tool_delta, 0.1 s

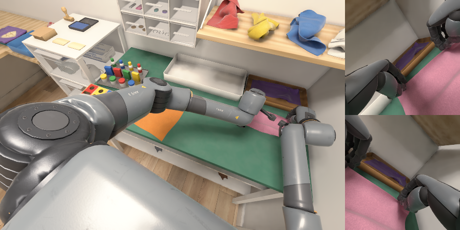R 537 571 361, 19 94 30, 51 -35 79, 0, tips 16 50 120, 24 54 124, 6 56 125, -13 49 121. L 388 572 441, 15 97 19, -59 25 -77, 0, tips 16 -46 121, 24 -56 125, 6 -56 123, -13 -52 121. Base. Camera 611, 0 83 56, 100 0 0

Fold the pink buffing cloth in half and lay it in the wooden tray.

R500500500t506523486i498481491m500487494r500500500 L500500499501500500500t506472484i498521491m500509496r500501500 B500500500
